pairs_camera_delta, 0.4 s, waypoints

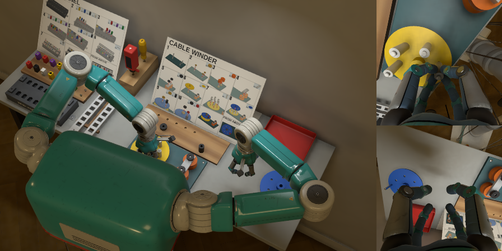R 184 142 1718, -1 58 81, -50 -71 50, 39, tips 0 -26 123, 26 0 123, 0 26 123, -26 0 123. L -146 109 1874, -1 58 82, 71 58 -40, 11, tips 0 12 123, 13 0 122, 0 -12 122, -12 0 122. Base. Camera 1675, 1 -57 -82

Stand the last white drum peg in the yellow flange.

R: position x=+0 y=+0 z=+0 grip=-1 thumb thumb_x=+0 thumb_y=+0 thumb_z=+0 index index_x=+0 index_y=+0 index_z=+0 middle middle_x=+0 middle_y=+0 middle_z=+0 ring ring_x=+0 ring_y=+0 ring_z=+0 | L: position x=+0 y=+4 z=+7 grip=-11 thumb thumb_x=+0 thumb_y=-8 thumb_z=-4 index index_x=-10 index_y=+0 index_z=-5 middle middle_x=+0 middle_y=+11 middle_z=-6 ring ring_x=+9 ring_y=+0 ring_z=-5 | base forward=+0 left=+0 turn_left=+0.0
